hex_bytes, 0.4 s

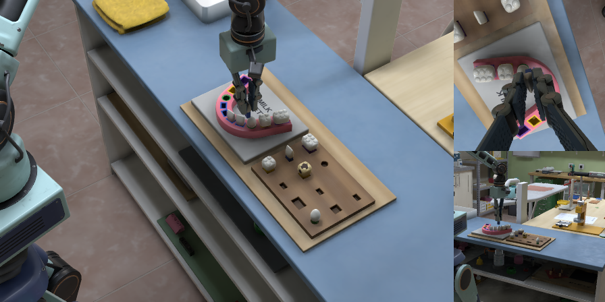R 21 1111 1092, 0 100 1, -91 0 -41, 11. Base. Camera 1239, -1 76 65, 100 2 0

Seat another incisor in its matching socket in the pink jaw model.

55C8F68367FD7FF88AFFC800800800
